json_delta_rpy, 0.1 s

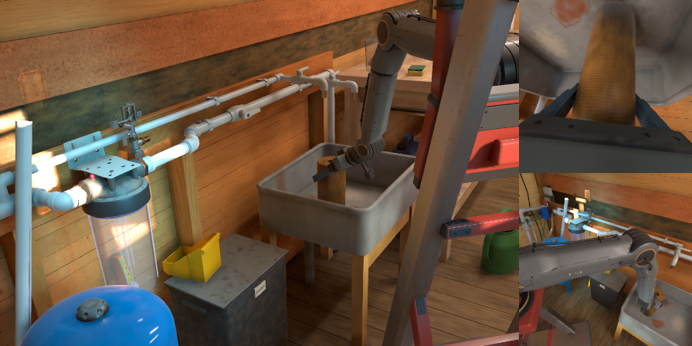R 804 147 621, 71 34 -62, -43 90 0, 107. Camera -871 644 1372, 91 -13 -39, -16 -98 -6

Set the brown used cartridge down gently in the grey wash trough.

{"arm": {"grip": 0.77}}
